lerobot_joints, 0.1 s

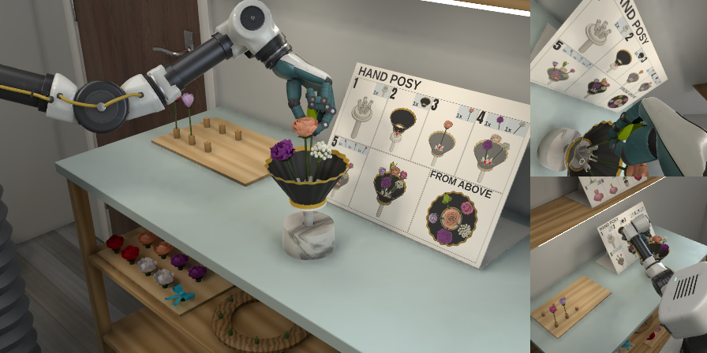R joints 57 34 56 -8 -84 -4, 526 -645 222, -31 -36 -88, 84 -54 -7, 0, tips 15 39 124, 24 52 125, 6 53 125, -10 40 63, -21 39 56. Torso joints 398. Base. Camera -350 -1436 702, 62 65 -44, 71 -70 -5
{"j1.pos": 56.6, "j2.pos": 34.4, "j3.pos": 55.6, "j4.pos": -8.4, "j5.pos": -84.1, "j6.pos": -3.5, "grip.pos": 0, "thumb_x.pos": 14.6, "thumb_y.pos": 38.9, "thumb_z.pos": 123.9, "index_x.pos": 23.7, "index_y.pos": 52.0, "index_z.pos": 125.3, "middle_x.pos": 6.4, "middle_y.pos": 53.2, "middle_z.pos": 124.6, "ring_x.pos": -9.8, "ring_y.pos": 40.4, "ring_z.pos": 62.8, "little_x.pos": -21.4, "little_y.pos": 39.4, "little_z.pos": 56.4, "t1.pos": 398.3, "forward.pos": 0.0, "left.pos": 0.0, "turn_left.pos": 0.0}

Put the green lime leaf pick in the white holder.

{"j1.pos": 56.1, "j2.pos": 34.5, "j3.pos": 55.7, "j4.pos": -8.3, "j5.pos": -83.8, "j6.pos": -3.3, "grip.pos": 0, "thumb_x.pos": 15.1, "thumb_y.pos": 39.4, "thumb_z.pos": 123.5, "index_x.pos": 22.9, "index_y.pos": 50.5, "index_z.pos": 124.3, "middle_x.pos": 6.4, "middle_y.pos": 53.2, "middle_z.pos": 124.5, "ring_x.pos": -9.9, "ring_y.pos": 40.4, "ring_z.pos": 62.8, "little_x.pos": -21.1, "little_y.pos": 39.4, "little_z.pos": 56.8, "t1.pos": 398.3, "forward.pos": 0.0, "left.pos": -0.1, "turn_left.pos": 0.0}
